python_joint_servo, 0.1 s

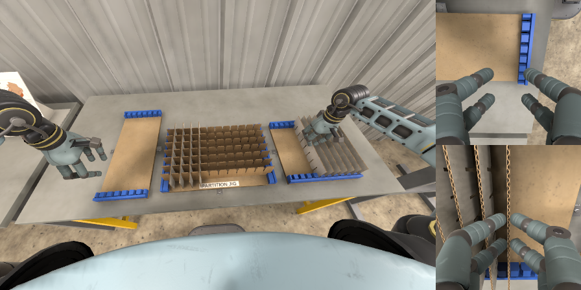R joints 56 74 -67 93 -99 81 107, 454 -425 72, -1 0 -100, -1 100 0, 4, tips 18 -10 131, 19 10 131, -19 10 131, -19 -9 131. L joints 84 95 -82 131 -89 91 -143, 340 355 181, 0 0 -100, -100 -2 0, 34, tips 19 25 131, 19 -25 131, -19 -25 131, -19 25 131. Torso joints 739. Base. Head -4 57. Camera 122 -5 593, 54 -4 -84, -7 -100 0
right.servo_j([0.979, 1.288, -1.171, 1.622, -1.735, 1.413, 1.874])
right.gripper.move(0.004)
right.move_thumb(0.018, -0.010, 0.131)
right.move_index(0.019, 0.010, 0.131)
right.move_middle(-0.019, 0.010, 0.131)
right.move_ring(-0.019, -0.009, 0.131)
left.servo_j([1.460, 1.654, -1.436, 2.286, -1.551, 1.585, -2.492])
left.gripper.move(0.034)
left.move_thumb(0.019, 0.025, 0.131)
left.move_index(0.019, -0.025, 0.131)
left.move_middle(-0.019, -0.025, 0.131)
left.move_ring(-0.019, 0.025, 0.131)
torso.move(0.739)
base.move(0.000, 0.000, 0.000)
head.move(-0.070, 0.997)

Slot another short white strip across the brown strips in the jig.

right.servo_j([0.973, 1.290, -1.173, 1.625, -1.739, 1.399, 1.876])
right.gripper.move(0.000)
right.move_thumb(0.018, -0.006, 0.131)
right.move_index(0.019, 0.005, 0.131)
right.move_middle(-0.019, 0.005, 0.131)
right.move_ring(-0.019, -0.004, 0.131)
left.move_thumb(0.019, 0.026, 0.131)
left.move_middle(-0.019, -0.026, 0.131)
